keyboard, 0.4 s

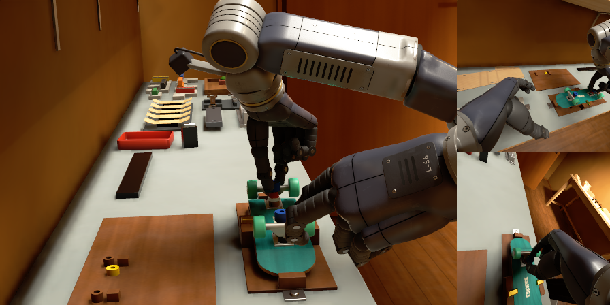R 54 268 865, 0 100 0, 54 0 84, 7, tips 15 31 124, 15 63 125, 6 43 74, -10 40 66, -21 39 60. L 110 211 543, -2 70 71, 100 0 3, 91, tips 15 6 124, 24 -100 125, 6 -101 125, -10 -40 66, -21 -39 59. Base. Camera 331, -1 26 97, 100 3 0

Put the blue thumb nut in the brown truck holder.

R> d1 e1 x7 thumb 1 16 -4 index 2 -10 -4 middle 0 0 -3 ring 0 0 -3 little 1 0 -3
